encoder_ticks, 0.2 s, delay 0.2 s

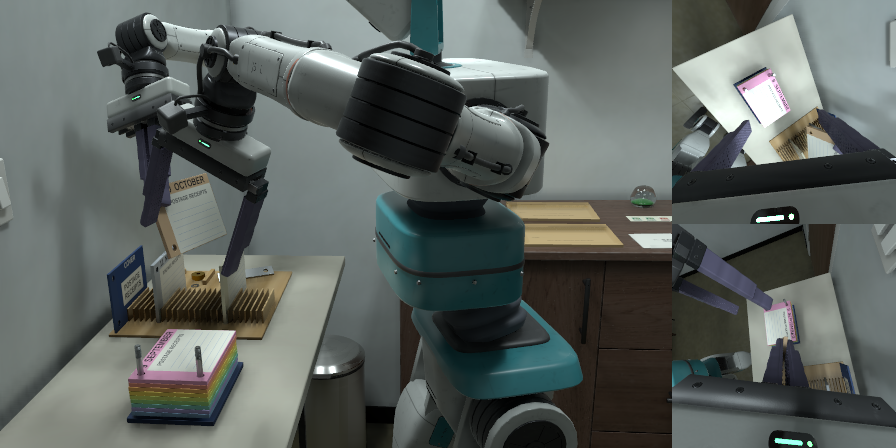R joints 109 27 -91 86 124 -74 3, 475 7 253, -5 49 -87, 81 -49 -32, 5. L joints 117 54 -95 123 101 -74 -53, 426 134 227, 30 -28 -91, 76 -50 41, 122. Torso joints 374. Base. Camera 360 1019 505, -14 -95 -29, -99 15 -3
3285,2358,1008,3021,3457,1202,2088,5,3376,2662,971,3453,3198,1210,1446,122,374,0,0,2048

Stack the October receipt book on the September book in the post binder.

3249,2274,1025,2909,3545,1289,2272,0,3345,2799,1041,3532,3198,1358,1252,122,373,0,0,2048
